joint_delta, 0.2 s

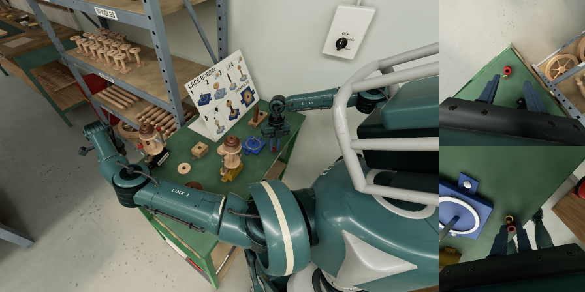R joints 96 6 -113 71 -63 78 -118, 460 3 24, -26 1 -97, -6 -100 0, 18. L joints 96 64 -108 38 -78 84 52, 460 652 64, 0 -1 -100, 98 -19 0, 48. Torso joints 364. Base. Camera -86 329 711, 66 -10 -74, -19 -98 -4

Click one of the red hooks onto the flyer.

R529489521500523520553483 L499499500498501500499500 B500500500
